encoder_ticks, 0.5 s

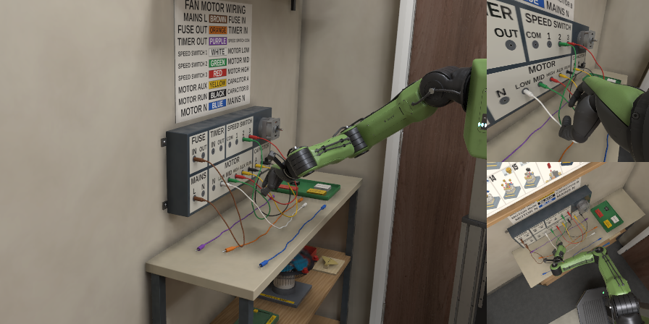R joints -8 54 104 -113 147, 338 -599 155, 26 -51 -82, -74 -65 17, 11, tips 17 28 106, 18 66 107, 7 44 74, -10 41 66. Torso joints 816. Base. Camera 1390 485 647, -64 -72 -25, -75 66 2
1958,2666,3228,765,3717,11,17,28,106,18,66,107,7,44,74,-10,41,66,816,0,0,2048

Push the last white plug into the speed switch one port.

1722,2640,3320,769,3795,11,17,28,106,18,66,107,7,43,73,-10,41,66,816,0,0,2048
